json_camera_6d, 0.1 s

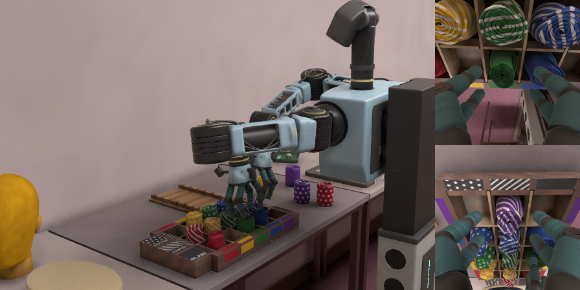R 117 149 1845, -11 99 11, 76 16 -63, 65, tips 19 -41 131, 19 41 131, -19 41 131, -19 -41 131. L 84 186 1703, 16 98 14, 62 -22 76, 66, tips 19 41 131, 19 -41 131, -19 -41 131, -19 41 131. Base. Camera 1536, -2 -97 -25
{"right": {"position": [0.117, 0.149, 1.845], "rotation": [0.637, -0.016, 0.771, 0.763, 0.158, -0.627], "gripper": 0.065, "thumb": [0.019, -0.041, 0.131], "index": [0.019, 0.041, 0.131], "middle": [-0.019, 0.041, 0.131], "ring": [-0.019, -0.041, 0.131]}, "left": {"position": [0.084, 0.186, 1.703], "rotation": [-0.769, 0.035, 0.639, 0.618, -0.215, 0.756], "gripper": 0.066, "thumb": [0.019, 0.041, 0.131], "index": [0.019, -0.041, 0.131], "middle": [-0.019, -0.041, 0.131], "ring": [-0.019, 0.041, 0.131]}, "base": [0.000, 0.000, 0.000]}

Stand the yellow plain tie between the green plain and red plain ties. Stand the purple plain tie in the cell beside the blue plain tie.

{"right": {"position": [0.139, 0.115, 1.889], "rotation": [0.652, -0.044, 0.757, 0.752, 0.162, -0.639], "gripper": 0.066, "thumb": [0.019, -0.041, 0.131], "index": [0.019, 0.041, 0.131], "middle": [-0.019, 0.042, 0.131], "ring": [-0.019, -0.041, 0.131]}, "left": {"position": [0.096, 0.153, 1.752], "rotation": [-0.884, 0.089, 0.459, 0.427, -0.242, 0.871], "gripper": 0.067, "thumb": [0.019, 0.042, 0.131], "index": [0.019, -0.042, 0.131], "middle": [-0.019, -0.041, 0.131], "ring": [-0.019, 0.042, 0.131]}, "base": [0.000, 0.000, 0.000]}
